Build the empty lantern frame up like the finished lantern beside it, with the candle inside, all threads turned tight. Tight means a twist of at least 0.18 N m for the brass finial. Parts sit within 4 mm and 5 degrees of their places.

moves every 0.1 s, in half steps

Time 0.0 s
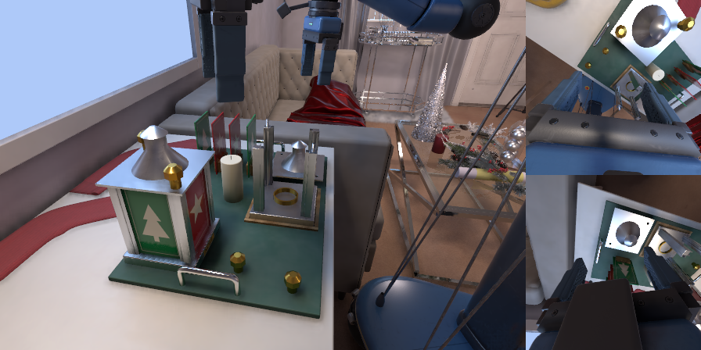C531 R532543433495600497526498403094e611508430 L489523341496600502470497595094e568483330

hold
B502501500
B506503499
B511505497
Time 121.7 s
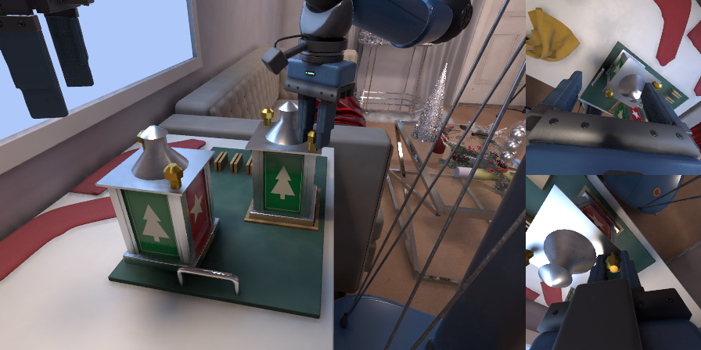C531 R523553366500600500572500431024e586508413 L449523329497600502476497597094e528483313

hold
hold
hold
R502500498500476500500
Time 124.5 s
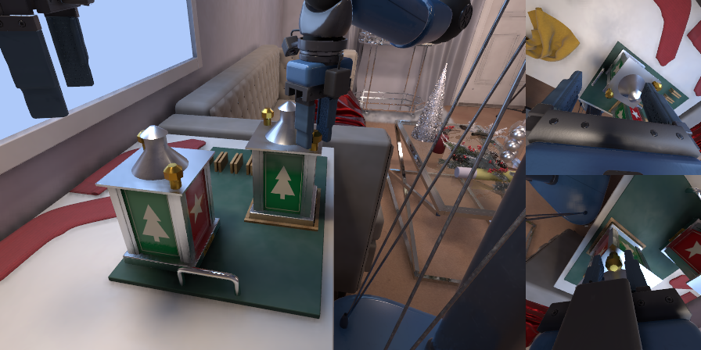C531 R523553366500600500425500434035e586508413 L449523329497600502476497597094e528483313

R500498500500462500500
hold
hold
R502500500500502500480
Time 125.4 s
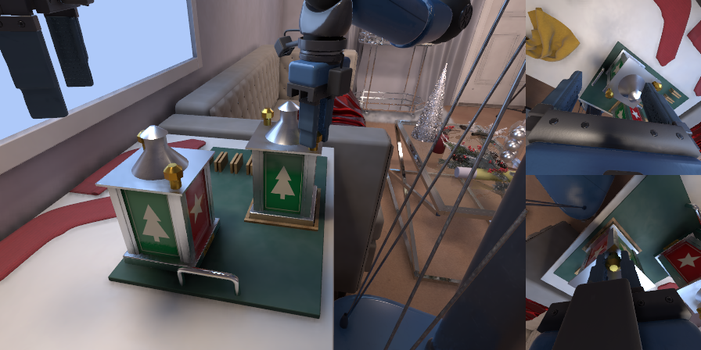C531 R523553366500600500431500427024e586508413 L449523329497600502476497597094e528483313

R500500502500524500500
R500500502500566500500
R500500500500596500500
R500500500500604500500
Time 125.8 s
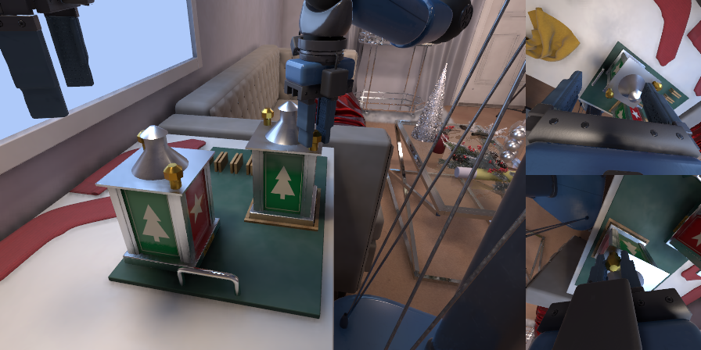C531 R523553366500600500407500463024e586508413 L449523329496600502476497597094e528483313

R500500502500604500500
R500500502500606500500
R500500502500606500500
R500500502500606500500
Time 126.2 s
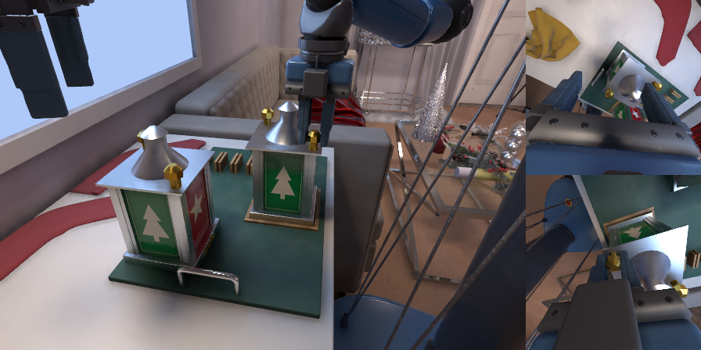C531 R523553366500600500409500541024e587508413 L449523329497600502476497597094e528483313

R500498502500606500500
R500498500500604500500
R500498500500604500500
R500498502500606500500
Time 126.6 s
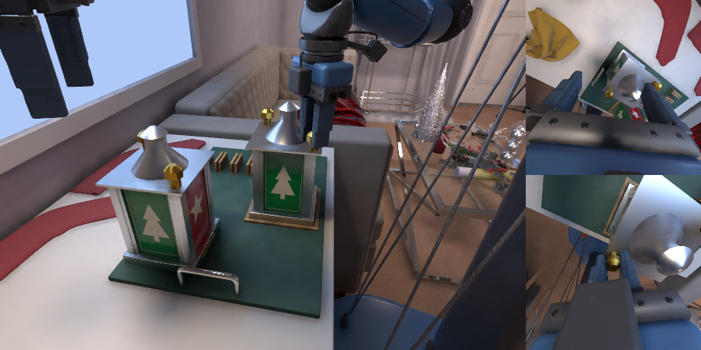C531 R523553366500600500467500594024e587508413 L449523329497600502476497597094e528483313

R500498502500606500500
R500498502500606500500
R500498502500606500500
R500498502500604500500
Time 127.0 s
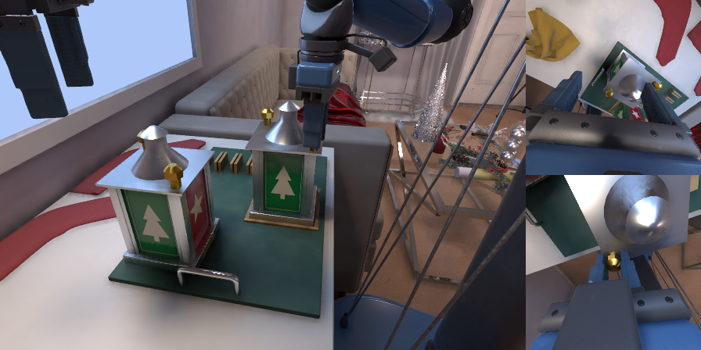C531 R523553366500600500545500589024e587508413 L449523329497600502476497597094e528483313

R500498502500604500500
R500498502500606500500
R500498502500606500500
R500498502500606500500
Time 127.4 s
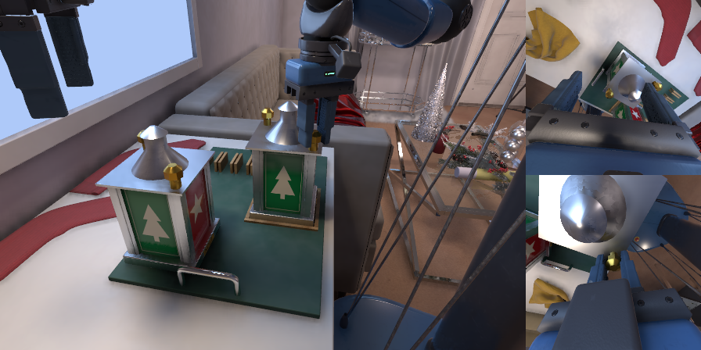C531 R523553366500600500596500529024e586508413 L449523329497600502476497597094e528483313

R500498502500606500500
R500498502500606500500
R500498500500584500500
R500498498500542500500
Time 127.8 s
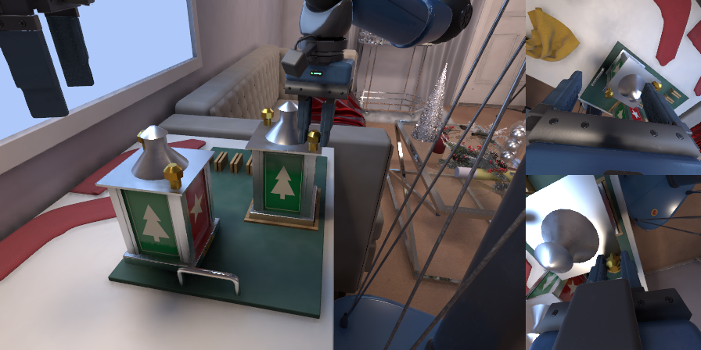C531 R523553367500600500591500459025e586508413 L449523329496600502476497597094e528483313

hold
hold
R500498500500500500511
hold
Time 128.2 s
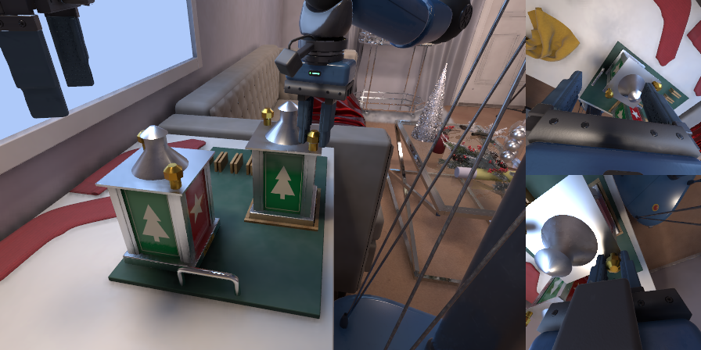C531 R523553366500600500589500454024e586508413 L449523329497600502476497597094e528483313

hold
hold
R500498500
R500484500
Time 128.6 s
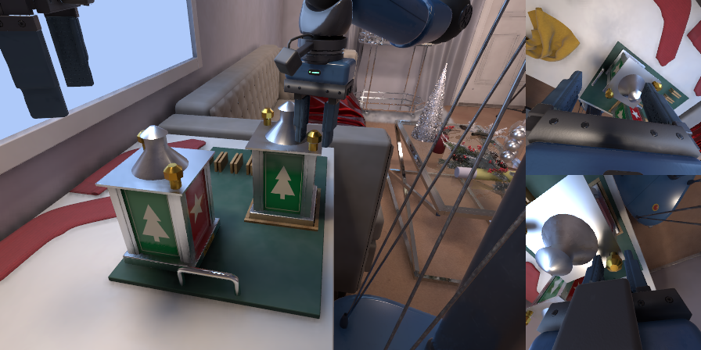C531 R523552366500600500589500454036e586508413 L449523329497600502476497597094e528483313

R500466500500500502524
R498456500
R492452500498500506500
R474454498495498516500
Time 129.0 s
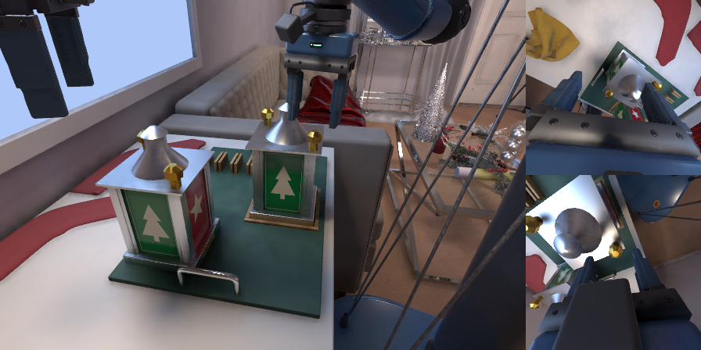C531 R521543366496600499589503454060e585508412 L449523329497600502476497597094e528483313

R460456500493496524500
R451458509492496530500
R448462525494496530500
R457466554496500526500
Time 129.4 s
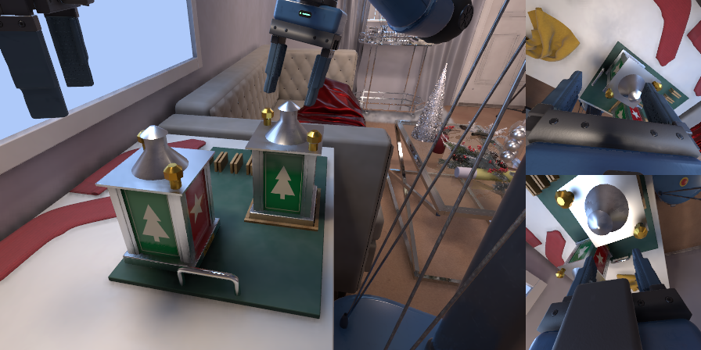C531 R510534370475597493588519456060e587508413 L449523329497600502476497597094e528483313

R469470580501504520500
R480476597505504516500
R488484603507504512500
R494490604507504510500
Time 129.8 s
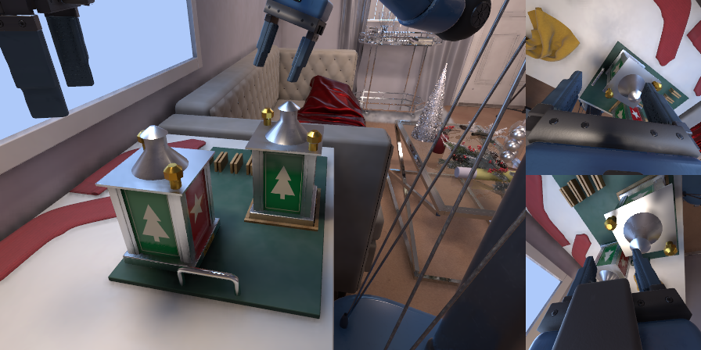C531 R506529392465593497584530455060e596507414 L449523329497600502476497597094e528483313

R496494600505504510500
R499496588506504508500
R502498572506502506500
R501500550504500506500
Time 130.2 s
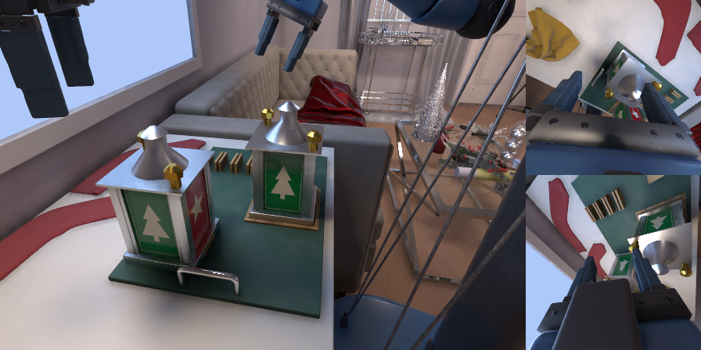C531 R506528409459591500581537454060e604505410 L449523329497600502476497597094e528483313

R500502532
R501502514
R500500504502502500500
hold
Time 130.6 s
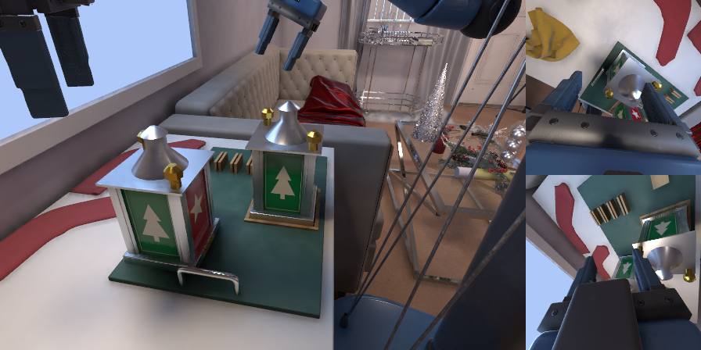C531 R506528412458591502580538454060e605505409 L449523329497600502476497597094e528483313

hold
hold
hold
hold
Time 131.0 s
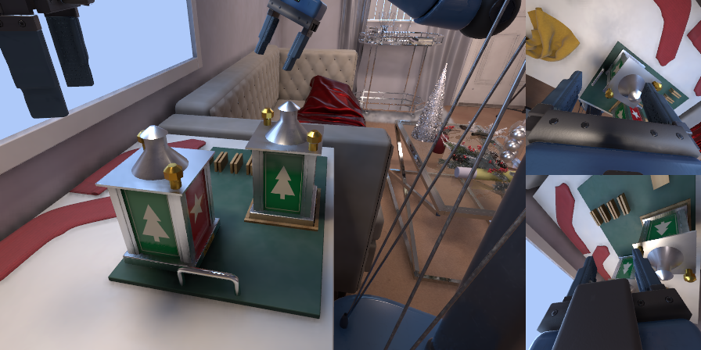C531 R506528412458591502580538454060e605505409 L449523329497600502476497597094e528483313

hold
hold
hold
hold
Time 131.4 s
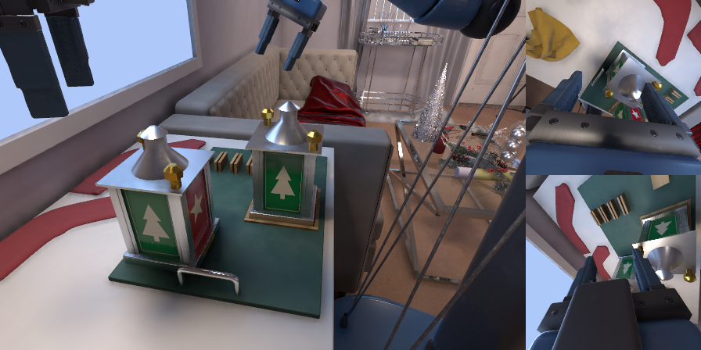C531 R506528412458591502580538454060e605505409 L449523329497600502476497597094e528483313

done
